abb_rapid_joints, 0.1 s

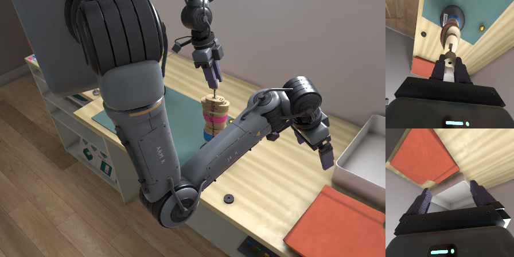R joints -2 6 -15 113 29 -90 -13, 469 -215 287, 34 0 -94, 0 100 0, 94. L joints 76 45 -99 130 -69 -28 122, 347 133 336, 16 -17 -97, 73 69 0, 26. Torso joints 747. Base. Camera -22 -716 948, 24 72 -65, 93 -37 -7
T_ROB_R: MoveAbsJ [-1.6,6.4,-15.0,112.8,29.1,-90.4,-12.7], vmax, fine, tool0;
T_ROB_R: g_MoveTo 94.0;
T_ROB_L: MoveAbsJ [76.1,45.2,-99.5,129.6,-68.6,-27.7,122.0], vmax, fine, tool0;
T_ROB_L: g_MoveTo 25.6;
Set_torso [747.1];
Set_base [0.0,0.0,0.0];

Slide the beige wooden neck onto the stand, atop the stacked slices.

T_ROB_L: MoveAbsJ [75.7,45.2,-99.7,129.3,-68.2,-28.1,121.5], vmax, fine, tool0;
T_ROB_L: g_MoveTo 0.0;
Set_base [0.1,0.1,0.0];
